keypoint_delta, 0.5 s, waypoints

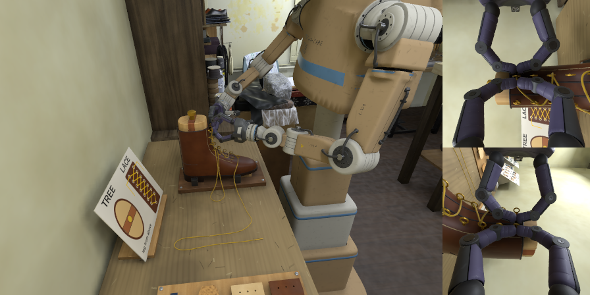R -59 409 850, -25 0 -97, -1 -100 0, 0, tips 0 -8 130, 0 7 131. L -58 408 841, -90 0 43, 0 100 2, 0, tips 0 9 130, 0 -6 131. Base. Camera 642, -2 51 86, 100 5 0

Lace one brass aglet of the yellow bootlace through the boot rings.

R500500500t500505497i500492495 L500500500500513500500488500t500506500i500492499 B500500500
